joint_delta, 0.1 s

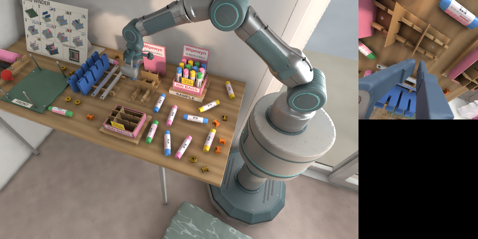R joints 0 49 71 2 50 -13, 752 12 106, 17 3 -99, -21 98 -1, 8. Torso joints 124. Base. Camera 293 681 827, 18 -56 -80, -94 -34 2

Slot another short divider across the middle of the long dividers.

R508503498488494594501
